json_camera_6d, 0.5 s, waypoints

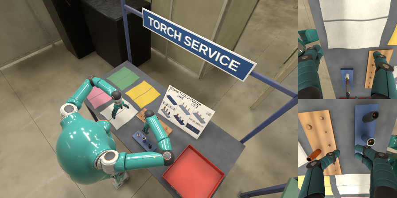R 4 243 1285, 0 58 81, -71 58 -41, 36, tips 0 -27 145, 12 26 146, -12 26 147. L -237 112 1367, -1 59 81, 77 -52 38, 126, tips 0 75 145, 12 -74 147, -12 -74 147. Base. Camera 2166, 0 -58 -82
{"right": {"position": [0.004, 0.243, 1.285], "rotation": [0.708, 0.575, -0.409, -0.706, 0.577, -0.411], "gripper": 0.036, "thumb": [0.000, -0.027, 0.145], "index": [0.012, 0.026, 0.146], "middle": [-0.012, 0.026, 0.147]}, "left": {"position": [-0.237, 0.112, 1.367], "rotation": [-0.643, -0.619, 0.451, 0.766, -0.516, 0.384], "gripper": 0.126, "thumb": [0.000, 0.075, 0.145], "index": [0.012, -0.074, 0.147], "middle": [-0.012, -0.074, 0.147]}, "base": [0.000, 0.000, 0.000]}

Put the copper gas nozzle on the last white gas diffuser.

{"right": {"position": [0.078, 0.143, 1.375], "rotation": [0.709, 0.575, -0.409, -0.706, 0.580, -0.407], "gripper": 0.036, "thumb": [0.000, -0.026, 0.145], "index": [0.012, 0.025, 0.146], "middle": [-0.012, 0.026, 0.147]}, "left": {"position": [-0.237, 0.111, 1.366], "rotation": [-0.643, -0.619, 0.451, 0.766, -0.516, 0.383], "gripper": 0.126, "thumb": [0.000, 0.075, 0.145], "index": [0.012, -0.074, 0.147], "middle": [-0.012, -0.074, 0.147]}, "base": [0.000, 0.000, 0.000]}
